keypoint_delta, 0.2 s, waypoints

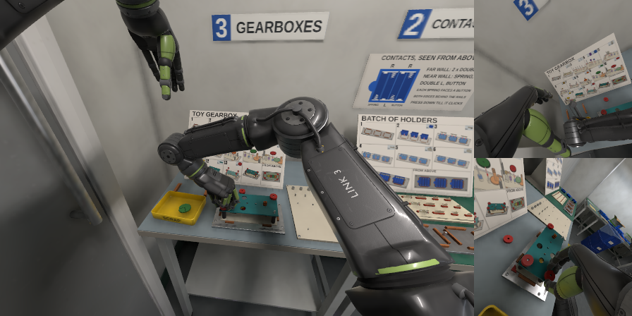R -42 384 386, 3 100 0, 99 -3 -10, 17, tips 16 31 124, 24 62 125, 6 63 126, -10 43 56, -22 42 50. L -138 55 397, 1 100 -1, 10 -1 -100, 96, tips 15 12 123, 21 -106 124, 4 -106 125, -13 -107 121, -28 -104 102. Base. Camera 445, 0 50 87, 100 0 0

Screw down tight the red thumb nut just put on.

R500499500515500498486501503t500506499i500497499m500497499r500500500l501499500 L500500500t500499500i500500500m500500500r500501500l500501500 B500500500
